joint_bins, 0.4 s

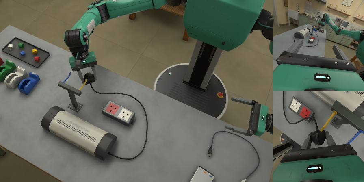R joints 58 56 -36 90 -96 98 -19, 641 -407 146, 18 31 -93, 71 -70 -10, 49. L joints 37 49 -17 105 128 -63 135, 574 210 261, 14 -99 -7, -98 -15 13, 110. Torso joints 559. Camera 1177 79 1141, -49 -22 -84, -46 89 4

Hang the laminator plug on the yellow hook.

129 127 127 127 127 128 128 91 128 128 128 128 128 128 128 255 128
